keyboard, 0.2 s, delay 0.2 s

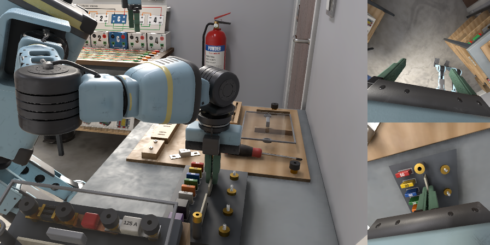R 61 412 668, 0 100 0, 97 0 -22, 3. L -209 209 1530, 0 100 0, 32 0 -95, 110. Base. Camera 1255, 0 39 92, 100 0 0

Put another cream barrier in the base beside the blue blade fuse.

R> z15
